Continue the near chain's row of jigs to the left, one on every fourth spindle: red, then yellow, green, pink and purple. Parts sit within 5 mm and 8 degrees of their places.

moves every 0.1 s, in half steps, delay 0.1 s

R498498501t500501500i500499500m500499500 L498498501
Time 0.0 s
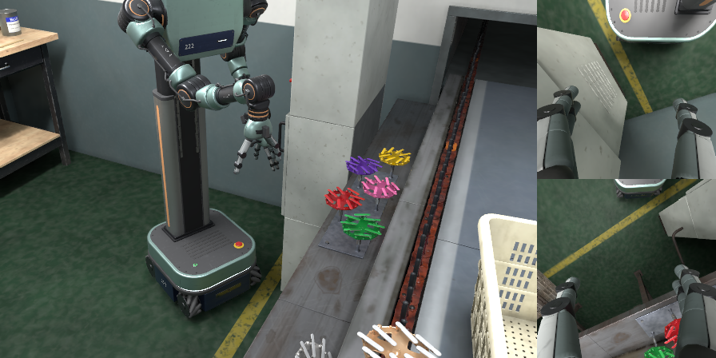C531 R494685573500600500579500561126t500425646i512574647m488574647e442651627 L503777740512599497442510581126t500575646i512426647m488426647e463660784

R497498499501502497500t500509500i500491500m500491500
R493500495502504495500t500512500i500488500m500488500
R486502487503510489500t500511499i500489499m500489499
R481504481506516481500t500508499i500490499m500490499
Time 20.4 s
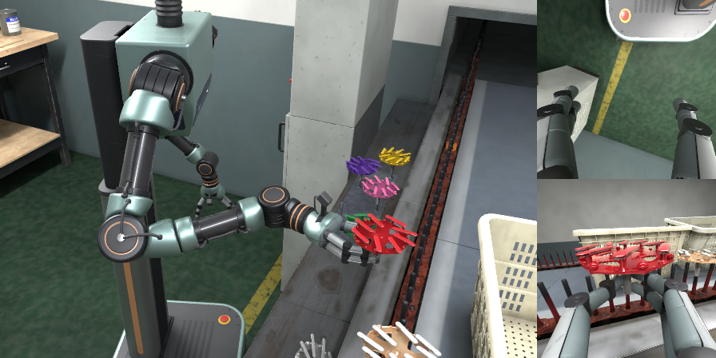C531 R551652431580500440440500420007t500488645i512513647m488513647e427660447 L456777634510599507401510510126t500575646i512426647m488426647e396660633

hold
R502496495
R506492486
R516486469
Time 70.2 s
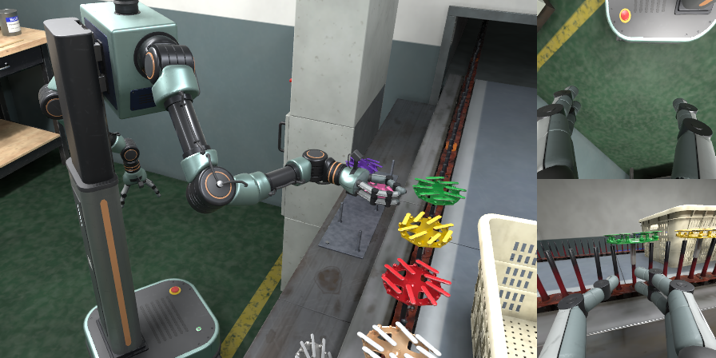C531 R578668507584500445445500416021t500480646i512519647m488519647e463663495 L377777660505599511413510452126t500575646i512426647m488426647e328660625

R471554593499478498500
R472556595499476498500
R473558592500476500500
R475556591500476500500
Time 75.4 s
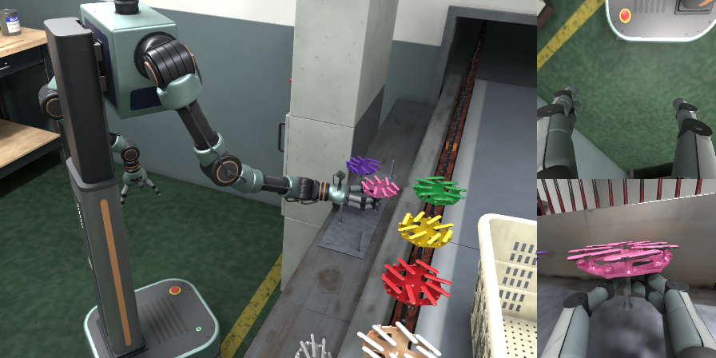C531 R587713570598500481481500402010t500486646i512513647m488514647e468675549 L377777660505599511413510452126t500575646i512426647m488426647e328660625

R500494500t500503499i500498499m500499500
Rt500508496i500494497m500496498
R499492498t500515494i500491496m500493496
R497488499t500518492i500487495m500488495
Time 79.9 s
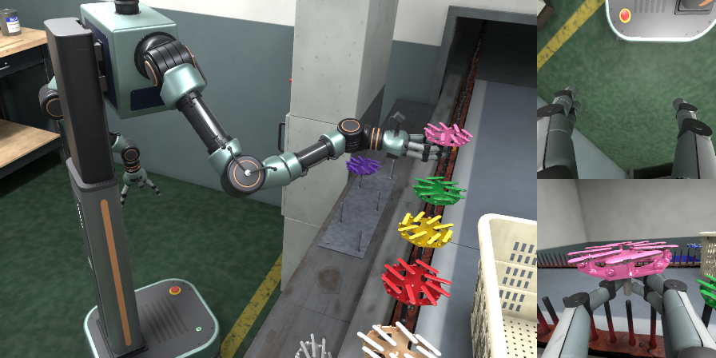C531 R611645524596499471471500404007t500488645i512512647m488513646e485657506 L377777660505599511413510452126t500575646i512426647m488426647e328660625

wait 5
R500504500
R503512501
R503520501
R501518502
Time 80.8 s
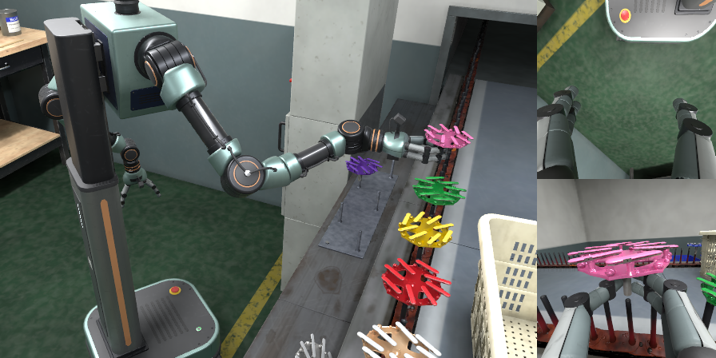C531 R612647524596499471471500404007t500488645i512512647m488513646e485658507 L377777660505599511413510452126t500575646i512426647m488426647e328660625

R502514499
R504508498
R505502497
R504500498
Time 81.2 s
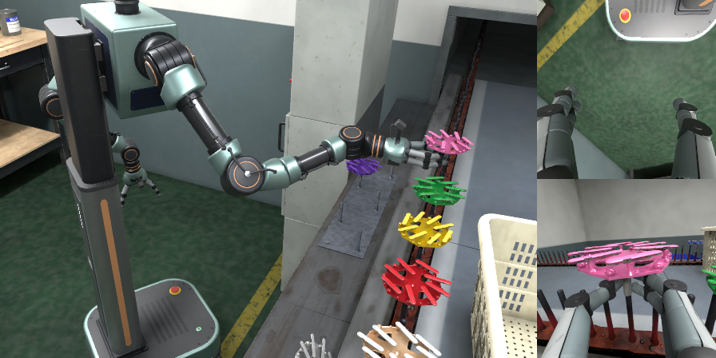C531 R613650524596499471471500404007t500488645i512512647m488513646e485659508 L377777660505599511413510452126t500575646i512426647m488426647e328660625

R502500499
R500500500
R500502500
R497502499t500514494i500486494m500488495
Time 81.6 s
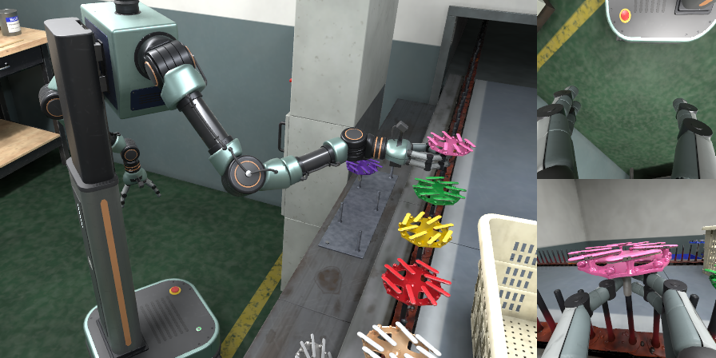C531 R614651524596499471471500404007t500488645i512512647m488513646e485659509 L377777660505599511413510452126t500575646i512426647m488426647e328660625

R496504500
R496504500
R496502502
hold
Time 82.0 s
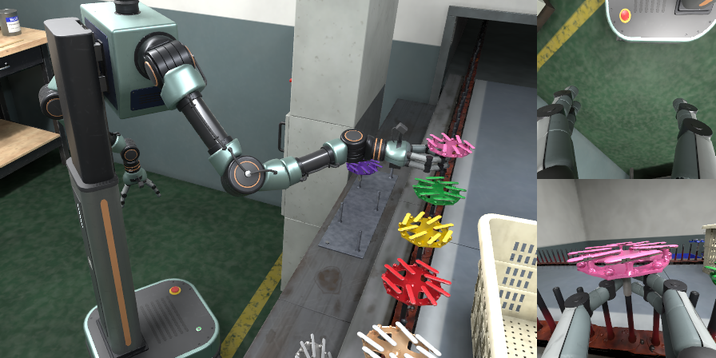C531 R614652523596499471471501404007t500488646i512512647m488513646e485659509 L377777660505599511413510452126t500575646i512426647m488426647e328660625

hold
hold
R496504502
R496516500
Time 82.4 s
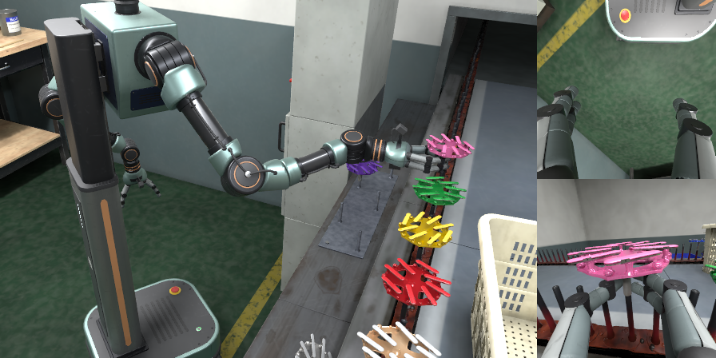C531 R613653524596499471471500404007t500488646i512512647m488513646e484659509 L377777660505599511413510452126t500575646i512426647m488426647e328660625

R496528500
R497532499
R497528499
R496522502
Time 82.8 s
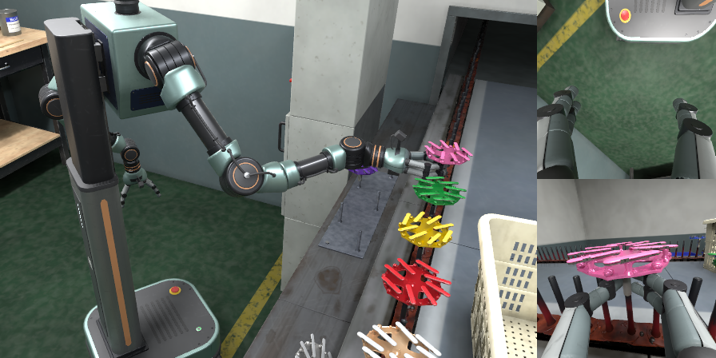C531 R613659523596499471471500404007t500488646i512512647m488513646e483661511 L377777660505599511413510452126t500575646i512426647m488426647e328660625

R496512502
hold
hold
hold
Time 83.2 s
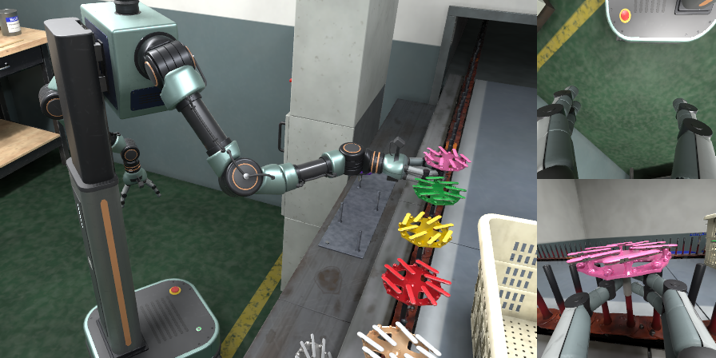C531 R613662523596499471471500404007t500488646i512512647m488513646e483662512 L377777659505599511413510452126t500575646i512426647m488426647e328660625

R496496502t500507497i500493497m500494497
Rt500499500i500499500m500499500
R496498502t500498500i500501500m500501500
Rt500498500i500503500m500503500
R498500501t500497500i500503500m500503500
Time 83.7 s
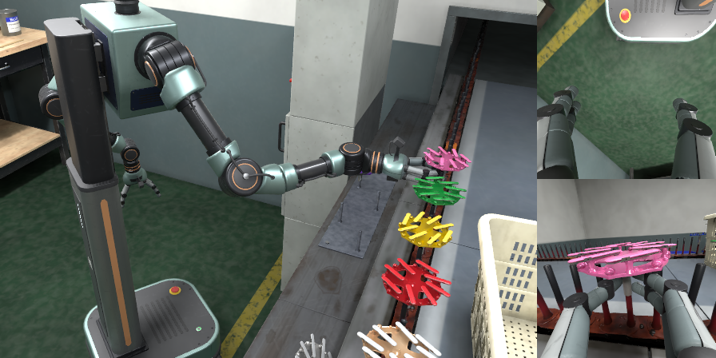C531 R613662524596499471471500404012t500485646i512514647m488515647e483662512 L377777660505599511413510452126t500575646i512426647m488426647e328660625

Rm500503500
R497502499i500502500
hold
Ri500502500m500502500
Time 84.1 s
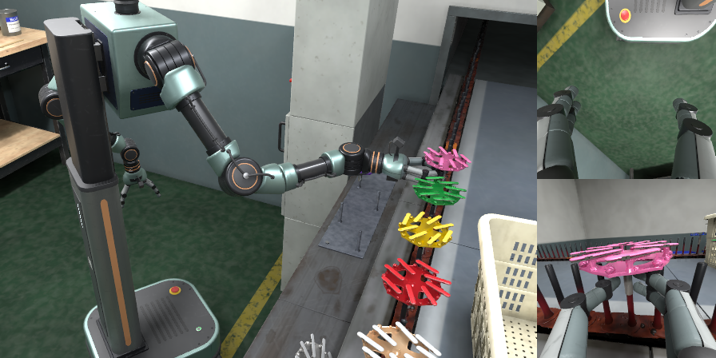C531 R613662524596499471471500404016t500483646i512516647m488517646e483662512 L377777660505599511413510452126t500575646i512426647m488426647e328660625

Ri500502500
R497498499m500502500
R487498502i500502500
R475498504t500497500i500505500m500505500
R452496511i500503499m500502500
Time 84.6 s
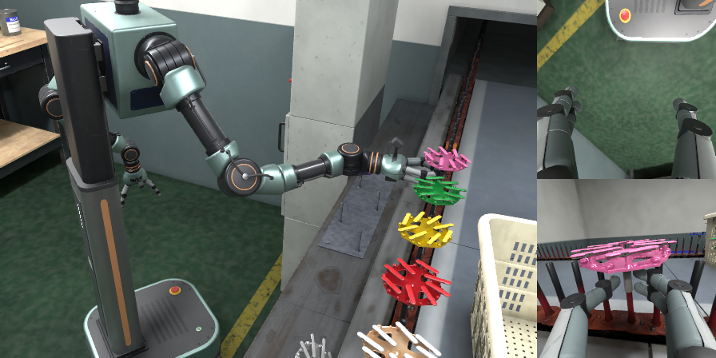C531 R611663524596499471471500404019t500482646i512518647m488519646e481663511 L377777660505599511413510452126t500575646i512426647m488426647e328660625

R433498519
R416502521m500499500
R409508520500500500500i500500501
R404518515500504500500
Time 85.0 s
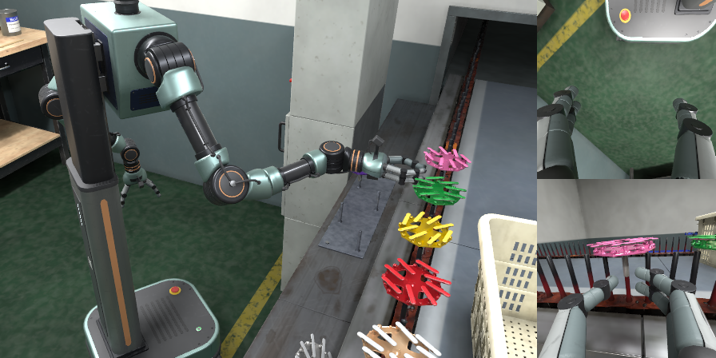C531 R595663528596499471471500404023t500480646i512520646m488519646e471665504 L377777660505599511413510452126t500575646i512426647m488426647e328660625

R406524510500506500500i500499500
R410530504501508502500
R420530501501508502500
R439524500500506500500
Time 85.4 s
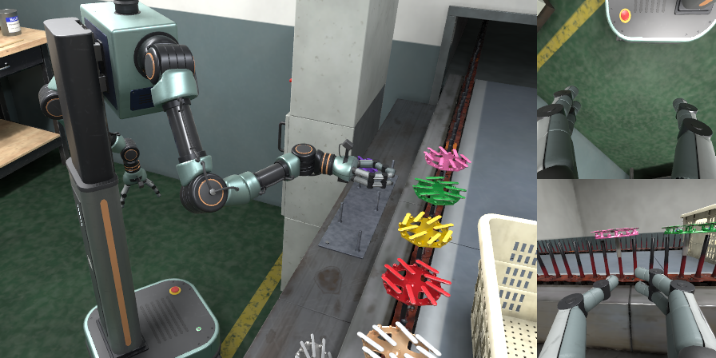C531 R578669529594500467467500406022t500480646i512519646m488519646e458668501 L377777660505599511413510452126t500575646i512426647m488426647e328660625

R455518500498504501500
R473510500
R485506501500502500500
R491502500
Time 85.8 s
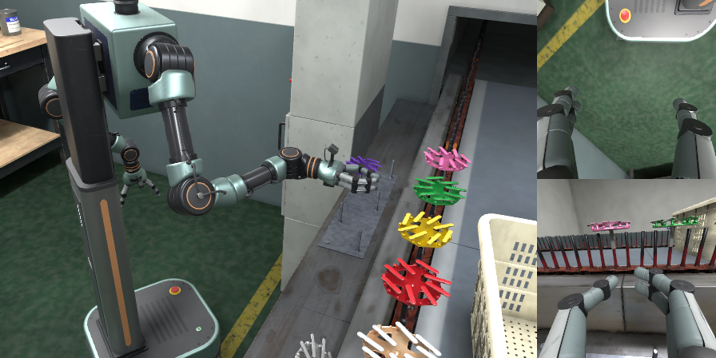C531 R571672529594501465465500406022t500480646i512519646m488519646e453669501 L377777660505599511413510452126t500575646i512426647m488426647e328660625

hold
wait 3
R500500500
R502500499
hold
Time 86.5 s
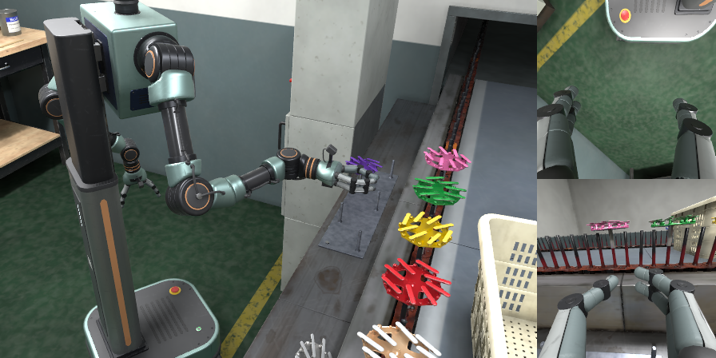C531 R571673529594500465465500406022t500480646i512519646m488519646e453670502 L377777660505599511413510452126t500575646i512426647m488426647e328660625

hold
hold
B500502505
B500508518
B499517537
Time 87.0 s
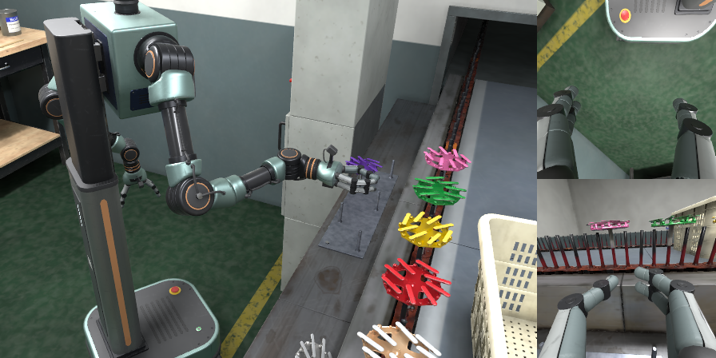C531 R571673530594501465465500406022t500480646i512519646m488519646e454669503 L376777660505599512413510451126t500575646i512426647m488426647e327660625

R496496506 B498526553
B497530562
B497529561
B498525554
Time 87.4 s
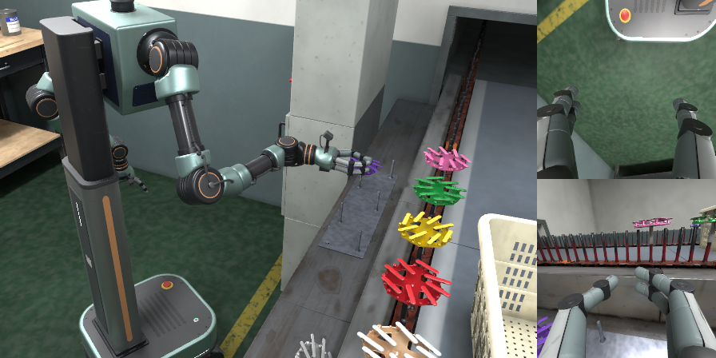C531 R570672566598500480480500402022t500480646i512519646m488519646e458670523 L358777665503599512422510439126t500575646i512426647m488426647e314660623

B499519540
B499509519
hold
hold
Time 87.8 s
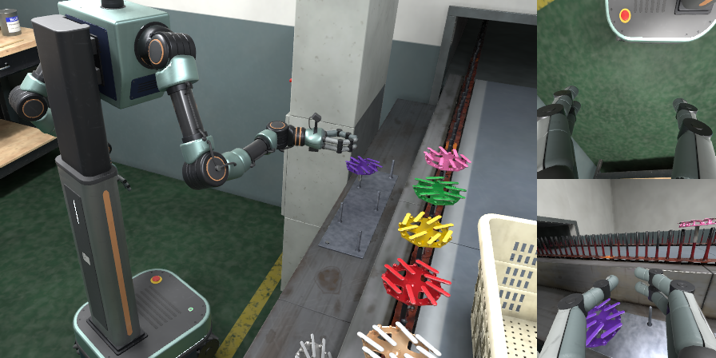C531 R567672588599500489489500401022t500480646i512519646m488519646e460670532 L346777666502599512428510431126t500575646i512426647m488426647e308660620

hold
hold
hold
R491504509
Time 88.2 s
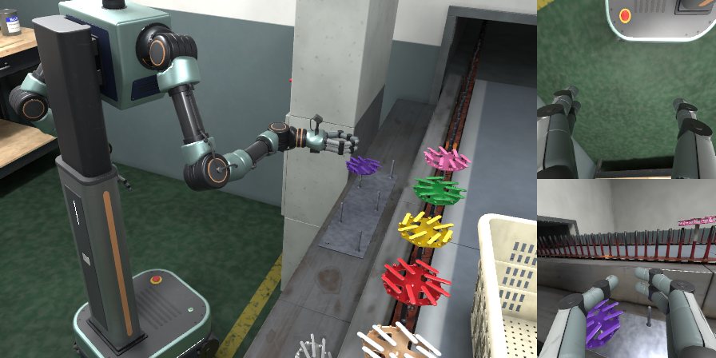C531 R568673587599501489489500401022t500480646i512519646m488519646e460670532 L347777666502599512428510432126t500575646i512426647m488426647e309660620

R486514516500502500500
R474534529500506500500
R466550542499508498500
R461566551499508498500
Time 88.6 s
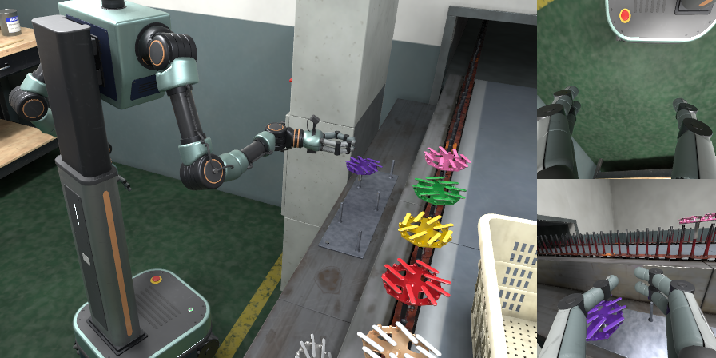C531 R565676590599501487487500401022t500480646i512519646m488519646e455673537 L347777666502599512428510432126t500575646i512426647m488426647e309660620

R464576557500508500500
R472586555500506500500
R480590549
R489590539
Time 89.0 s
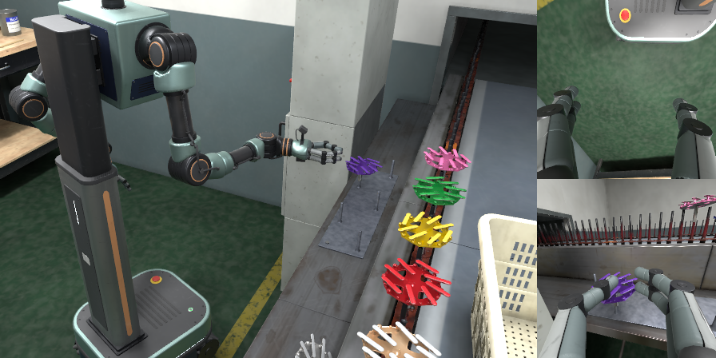C531 R557694602598500481481500402022t500480646i512519646m488519646e444680560 L347777666502599512428510432126t500575646i512426647m488426647e308660620

R494584532
R500564522
R503544514
R504526507
